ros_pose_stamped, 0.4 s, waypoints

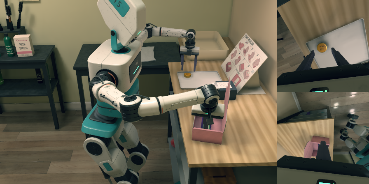R 540 -222 200, -1 42 -91, -100 -3 0, 0. L 355 585 67, 0 -1 -100, 100 3 0, 76. Base. Camera 563 -1318 1031, -25 82 -52, 96 28 -3
right_pose: {position: {x: 0.5396, y: -0.2220, z: 0.1999}, orientation: {x: -0.700, y: 0.680, z: 0.156, w: 0.152}}
right_gripper: {position: 0.0000}
left_pose: {position: {x: 0.3553, y: 0.5848, z: 0.0669}, orientation: {x: 0.697, y: 0.717, z: -0.003, w: 0.005}}
left_gripper: {position: 0.0755}
base: {forward: 0.0000, left: 0.0000, turn_left: 0.000}

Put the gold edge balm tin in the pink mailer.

right_pose: {position: {x: 0.5395, y: -0.2222, z: 0.1999}, orientation: {x: -0.700, y: 0.680, z: 0.156, w: 0.152}}
left_pose: {position: {x: 0.3534, y: 0.5936, z: 0.0656}, orientation: {x: 0.697, y: 0.717, z: -0.001, w: 0.001}}
base: {forward: 0.0000, left: -0.0001, turn_left: -0.001}
